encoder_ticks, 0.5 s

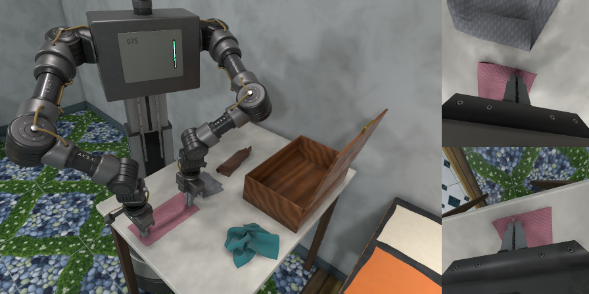R joints 72 23 -114 92 -56 -15 47, 451 -166 21, -2 7 -100, -94 -34 0, 2. L joints 74 1 -123 97 -54 -22 114, 379 28 21, 3 -7 -100, 94 35 0, 2. Torso joints 864. Base. Camera 1117 -230 822, -73 38 -57, 44 90 4
2866,2306,749,3096,1411,1875,2587,2,2887,2059,647,3148,1429,1800,3341,2,864,0,0,2048

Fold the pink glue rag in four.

2859,2303,747,3084,1417,1876,2578,14,2885,2054,632,3136,1445,1805,3336,14,863,0,0,2048
